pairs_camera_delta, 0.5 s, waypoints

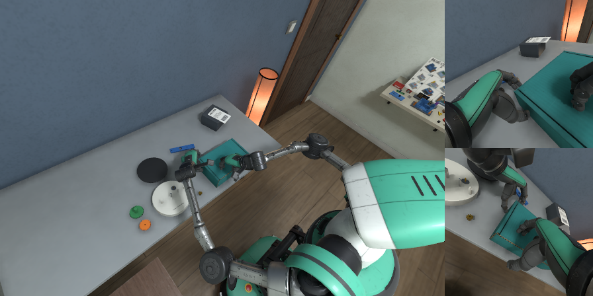R 30 114 971, -12 64 76, -67 -62 41, 72, tips 15 4 125, 24 90 126, 6 91 125, -10 40 66, -21 39 59. L -111 70 1025, 23 35 91, 28 87 -41, 61, tips 15 -9 124, 23 -85 126, 7 -85 125, -10 -41 66, -22 -39 60. Base. Camera 904, 15 -61 -78

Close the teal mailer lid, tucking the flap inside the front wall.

R: position x=-1 y=+4 z=+5 rotation rx=-0.4 ry=+0.2 rz=-0.2 grip=-2 thumb thumb_x=+0 thumb_y=+0 thumb_z=+0 index index_x=+0 index_y=+0 index_z=+0 middle middle_x=+1 middle_y=-4 middle_z=+1 ring ring_x=+0 ring_y=+0 ring_z=+0 little little_x=+0 little_y=+0 little_z=+0 | L: position x=+0 y=+0 z=+0 grip=+1 thumb thumb_x=+0 thumb_y=+0 thumb_z=+0 index index_x=+0 index_y=+0 index_z=+0 middle middle_x=+0 middle_y=+0 middle_z=+0 ring ring_x=+0 ring_y=+0 ring_z=+0 little little_x=+0 little_y=+0 little_z=+0 | base forward=+0 left=+0 turn_left=+0.0
